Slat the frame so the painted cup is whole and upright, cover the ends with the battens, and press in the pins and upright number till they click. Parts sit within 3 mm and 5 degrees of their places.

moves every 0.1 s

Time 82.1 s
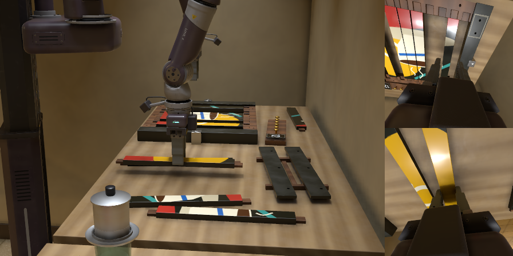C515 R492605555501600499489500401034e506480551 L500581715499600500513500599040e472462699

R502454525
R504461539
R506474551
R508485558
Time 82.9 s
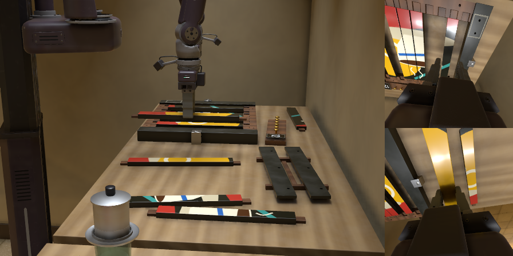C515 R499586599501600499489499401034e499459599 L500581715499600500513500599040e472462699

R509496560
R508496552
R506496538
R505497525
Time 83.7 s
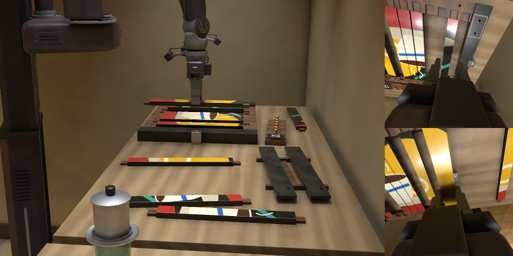C515 R504584630501600500489500401034e490459619 L500581715499600500513500599040e472462699

R504497530
R504497527
R502497518
R501498508
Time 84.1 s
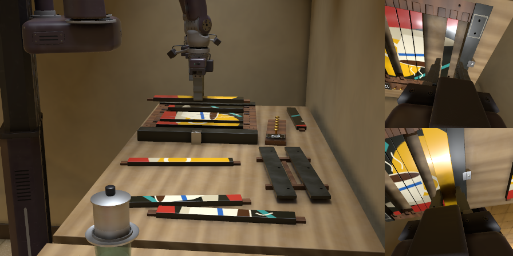C515 R506583641501600500489500401034e487460624 L500581715499600500513501599040e472462699

R500499501
hold
hold
hold
hold
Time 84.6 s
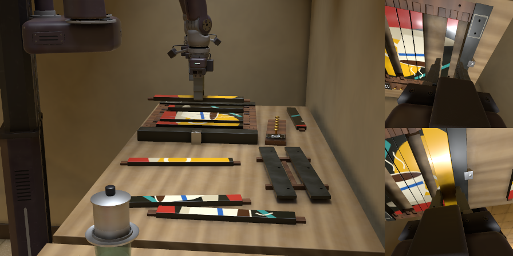C515 R506583642501600500490501401034e487461624 L500581715499600500513501599040e472462699

hold
R500499498
hold
R499499498
hold
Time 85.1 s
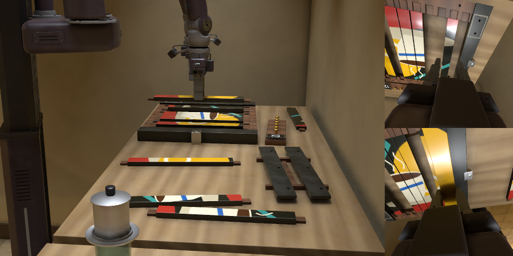C515 R506583641501600501490501401034e487461624 L500581715499600500513501599040e472462699

hold
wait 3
R498509499
R497520499500500501500
R497529499501500501500
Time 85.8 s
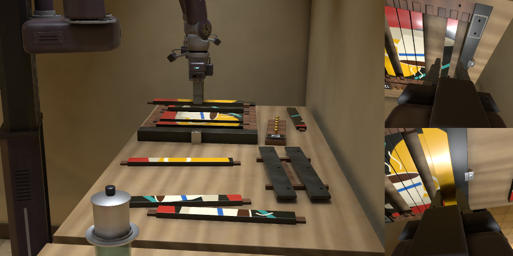C515 R505588641500600500490500401034e488465625 L500581715499600500513501599040e472462699

R498534499501500501500
R499533499501500502500
R499528499501500502500
R499519499
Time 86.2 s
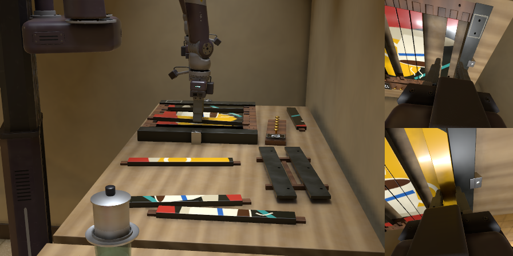C515 R505603641497600501489501401034e492478627 L500581715499600500513501599040e472462699

R500511499500500500500
R502505499
R504501499
R503500498500500499500
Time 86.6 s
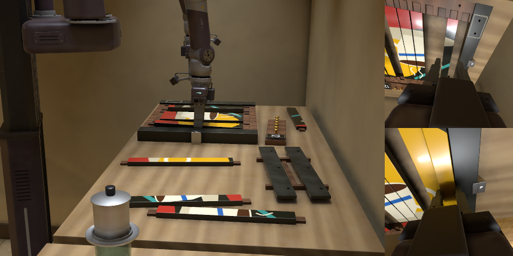C515 R506606641497600501489500401034e492482627 L500581715499600500513501599040e472462699

R500500499500500498510
R500500499501500498507
hold
hold
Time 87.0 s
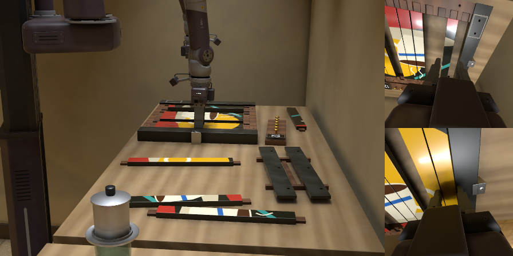C515 R506606641499600501490501401040e492482627 L500581715499600500513501599040e472462699

hold
hold
hold
hold
R500493499
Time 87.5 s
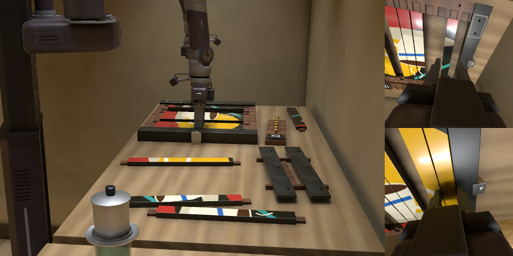C515 R506606641499600501490501401041e492482627 L500581715499600500513501599040e472462699

R500485497500500499500
R498479487500500498500
R494477473500499498503
R492484457500498499500
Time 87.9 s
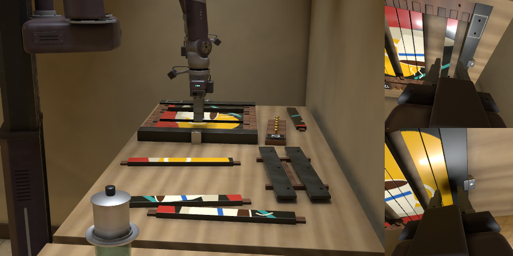C515 R506598636501600501490502400044e492473624 L500581715499600499513501599040e472462699

R489494444499498500500
R488500439499498500500
R487500438500498500504
R487500438500497500500
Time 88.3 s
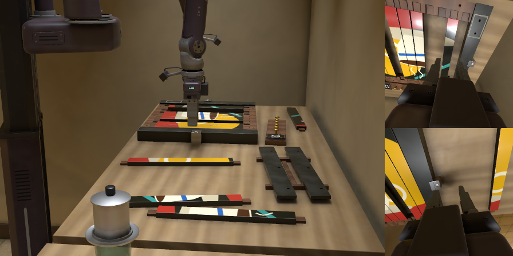C515 R501597610502600501494501400048e499470609 L500581715499600499513501599040e472462699

R487500438499497500500
R487501440499498500500
R488502443499498500500
R490504453499498500500
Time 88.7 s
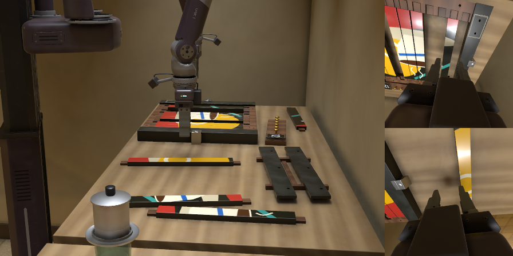C515 R495598584501600502498502400048e506472585 L500581715499600500513501599040e472462699

R492507464499498500503
R495510478
R497510490
R499505496
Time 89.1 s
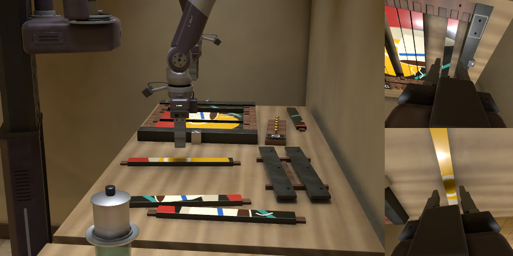C515 R493602574501600501500501400051e508476573 L500581715499600500513500599040e472462699

R500501499e507503501 Le499501500
hold
hold
hold
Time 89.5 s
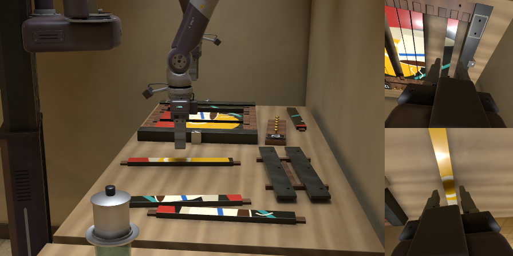C515 R493602573501600500499501400051e509477573 L500581715499600500513501599040e471462699

hold
hold
hold
hold
R499499500
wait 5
R499507500500500500491
R499515500
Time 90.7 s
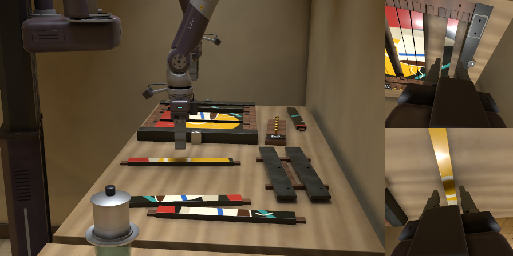C515 R493603574501600500499501400049e510479573 L500581715499600500513500599040e471462699

R500519500
R500519500499500500500
R499517500
R498513500
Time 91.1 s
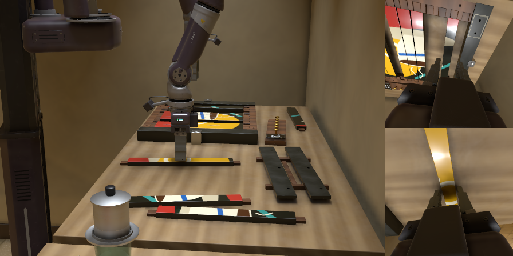C515 R493612574501600500499500400042e510487574 L500581715499600500513500599040e471462699

R499507500
hold
R499500500
R499500500500500499460
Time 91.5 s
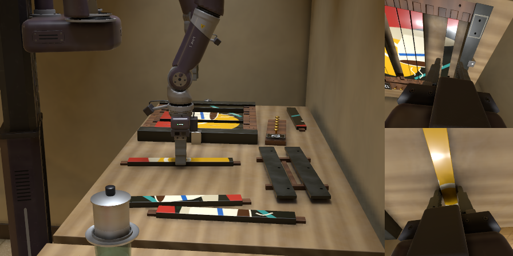C515 R493614574501600500499500400042e510489574 L500581715499600500513500599040e471462699

R499499500500500499460
R499499499500500500490
R499499499500500500490
R499499500500500500490
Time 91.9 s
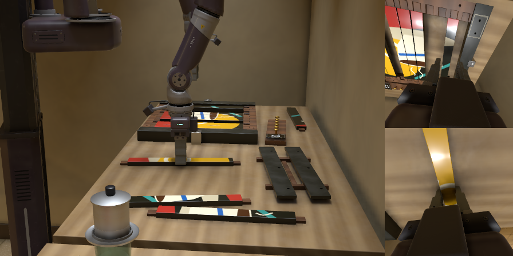C515 R493614574501600500499500400034e510490573 L500581715499600500513500599040e471462699

hold
hold
R499493500
R499485500
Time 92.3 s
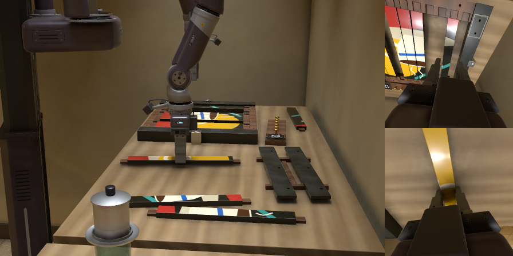C515 R493612574501600499499500400034e510488574 L500581715499600500513500599040e471462699

R499472502
R500460506
R502455519500501500500
R504457533
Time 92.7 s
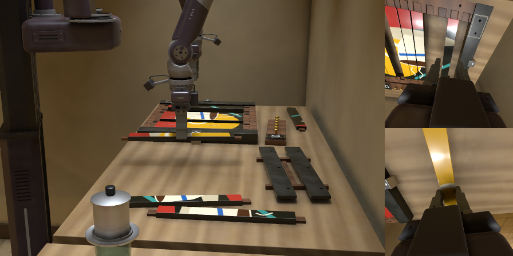C515 R494595580502600499498499400034e508472579 L500581715499600500513500599040e471462699

R507469546501501501500
R509481555501502501500
R510490559501502500500
R510494558501502499500
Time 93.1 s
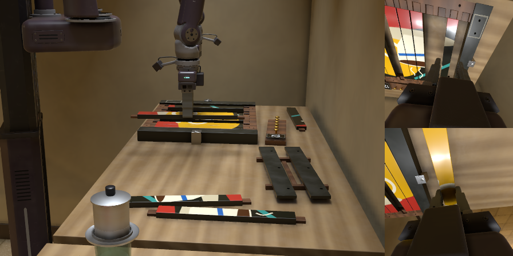C515 R498587604501600499496499400034e500461602 L500581715499600500513501599040e472462699

R507496549
R506497539501501500500
R506497534
R506496532501501500500
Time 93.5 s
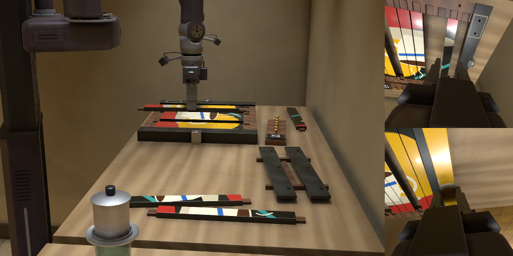C515 R501586622501600500494501400034e493460615 L500581715499600500513500599040e471462699

R506496528
R505497523500501500500
R504498522
R503498522500501499500
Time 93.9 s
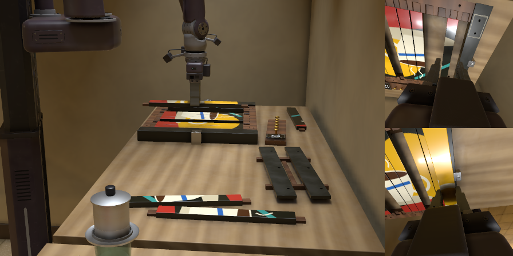C515 R503586632501600500493500400034e490460621 L500581715499600500513501599040e471462699

R503497524
R505496536500501500500
R507496547500502500500
R507496545
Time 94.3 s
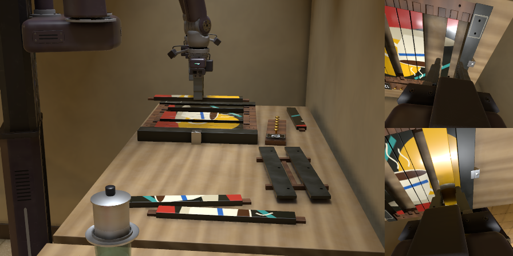C515 R506584650501600499490499400034e486463628 L500581715499600500513500599040e471462699

R505496536501501500500
R504497524
R502498514
R500498505
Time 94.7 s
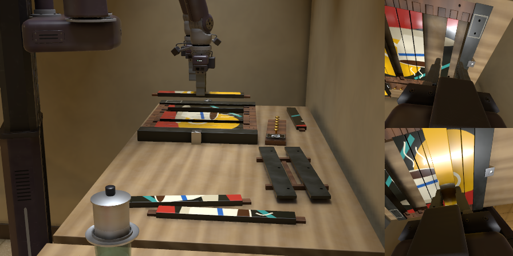C515 R508583660501600500490500401034e484466632 L500581715499600500513501599040e471462699

hold
R500499499
hold
hold
hold
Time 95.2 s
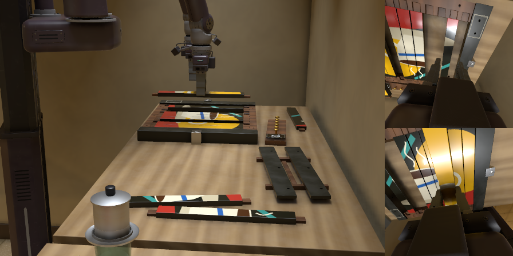C515 R508583660501600500490500401034e484466632 L500581715499600500513501599040e471462699

hold
hold
hold
hold
hold
R499499498
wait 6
R498509498
R497520498501501501500
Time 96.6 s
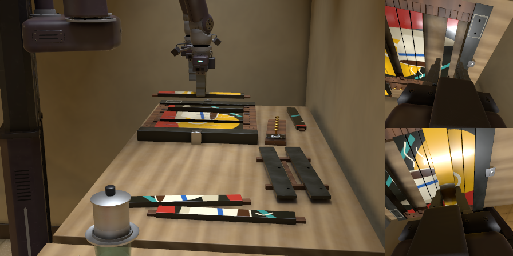C515 R508585659501600500490500401034e484468632 L500581715499600500513501599040e471462699

R497530499
R498535499501500501500
R499533499501499502500
R499528499501500503500
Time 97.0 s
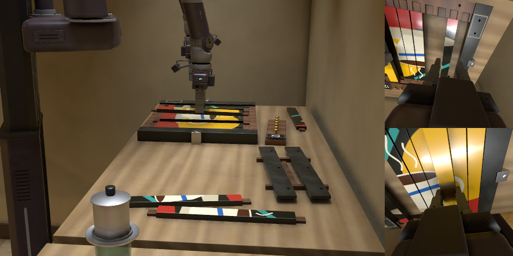C515 R507600659498600501490501401034e486481634 L500581715499600500513501599040e471462699

R500518499
R500510499501500501500
R502504499
R504501498
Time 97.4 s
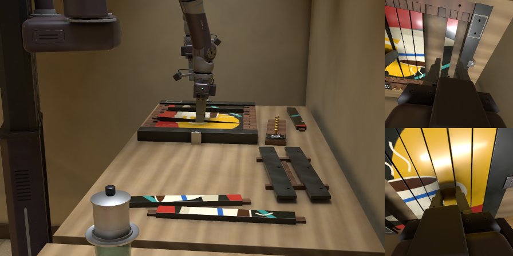C515 R508606659496600502489501401034e488487634 L500581715499600500513501599040e471462699

R503500499500500499500
R501500499500500498510
R501500499500500498507
hold
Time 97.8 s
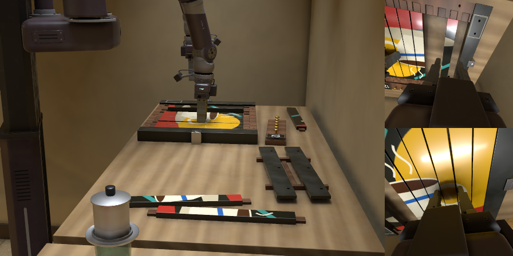C515 R509606660497600502489501401040e488488634 L500581715499600500513501599040e471462699

hold
hold
hold
hold
hold
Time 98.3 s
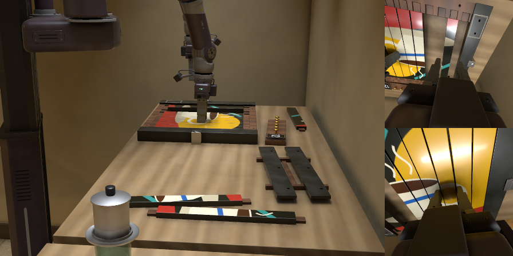C515 R509606659498600501489501401041e488487634 L500581715499600500513501599040e471462699

R499493499 L494498499
R499485496500500499500 L488497500
R501478485500500497500 L477495502500501500500
R502476471500500497500 L467494503500502500500
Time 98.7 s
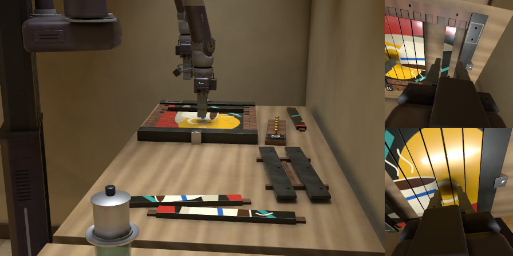C515 R509599655501600501490501401041e488481633 L493580716499600499514501599040e469460700

R502484454 L459493503500503500500
R503494441499500500503 L457493503
R504499436 L463494503501502501500
R504500435 L469495502501502501500
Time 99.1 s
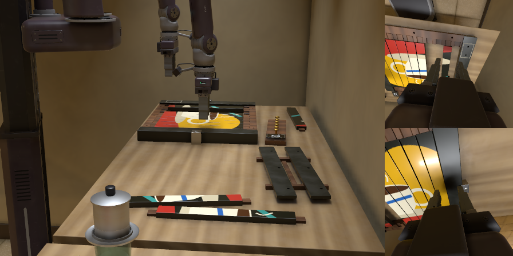C515 R510597630501600501490501401044e495472621 L476578718500600500518500598040e460454704

R504500435 L478496501
R503499436 L487497501
R503499436 L494499500
R505499437
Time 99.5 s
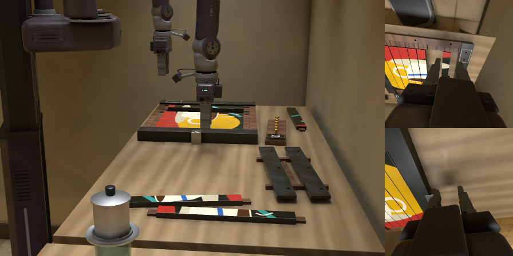C515 R511597602501600501490501401044e504470602 L471577718499600500518500598040e457452705

R506500436 L499499499500501500500
R506500436499501500503
R504499436 L499499499500500500500
R503499436
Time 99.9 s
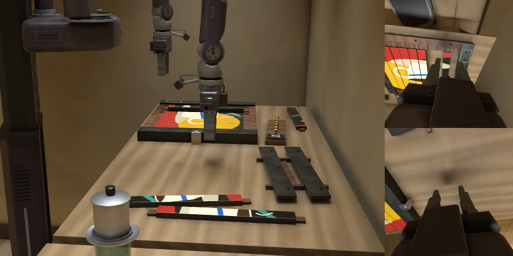C515 R513597574501600501489501401047e507470577 L471577718499600500519501598040e457452706

R503500437
R504500439
R503500452
R503500467
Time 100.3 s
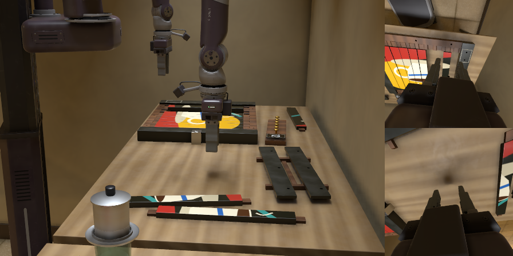C515 R514597551501600500489500401047e505471554 L471577718499600500519501598040e457452706

R504499474
R503498475
R503499474
R501500477 L499499500
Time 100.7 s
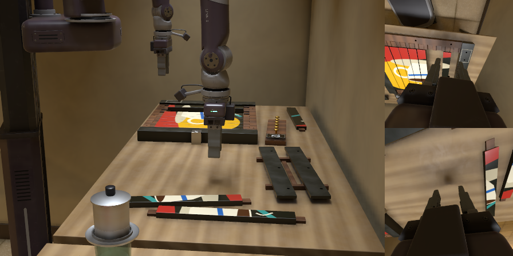C515 R515597540501600500489500401047e503471546 L471577718499600500519501598040e457452705

R501499480
R501499482
R501499483
R500499483
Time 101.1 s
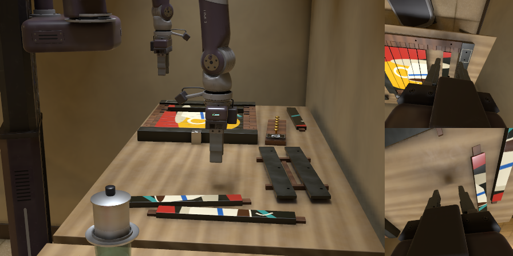C515 R516597531501600500489500401047e501472540 L471577718499600500519501598040e457452705

R500499482
R501499479500500499503
R502499465
R503500448
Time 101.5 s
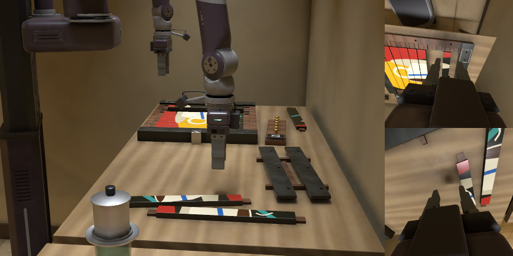C515 R516597518501600500489500401050e497473533 L471577718499600500519501598040e457452705

R503500439
R503501440
R502503449
R502506461
